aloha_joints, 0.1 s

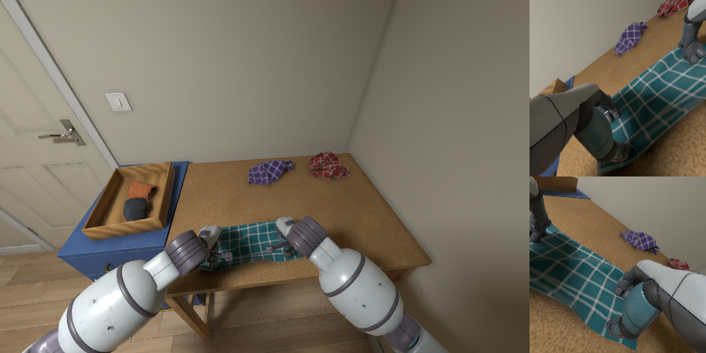R joints 23 28 -30 123 7 -82 37, 552 -120 821, -1 0 -100, 100 6 -1, 55, tips 21 20 153, 30 95 154, 6 96 154. L joints 33 42 -46 125 11 -80 54, 542 132 821, -1 1 -100, -100 4 1, 56, tips 21 -19 153, 30 -96 154, 6 -96 154. Torso joints 524. Base. Head -6 41. Camera 164 -9 1507, 75 -8 -66, -10 -99 0
[0.572, 0.726, -0.801, 2.178, 0.201, -1.391, 0.946, 0.47, 0.021, -0.019, 0.153, 0.030, -0.096, 0.154, 0.006, -0.096, 0.154, 0.400, 0.491, -0.531, 2.151, 0.128, -1.439, 0.640, 0.46, 0.021, 0.020, 0.153, 0.030, 0.095, 0.154, 0.006, 0.096, 0.154, 0.524, 0.000, 0.000, 0.000, -0.101, 0.720]

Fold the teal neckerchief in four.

[0.576, 0.722, -0.802, 2.169, 0.198, -1.385, 0.942, 0.59, 0.020, -0.012, 0.153, 0.031, -0.103, 0.154, 0.006, -0.100, 0.154, 0.403, 0.489, -0.532, 2.141, 0.127, -1.432, 0.638, 0.56, 0.022, 0.015, 0.153, 0.030, 0.101, 0.154, 0.006, 0.102, 0.154, 0.524, 0.000, 0.000, 0.000, -0.102, 0.720]
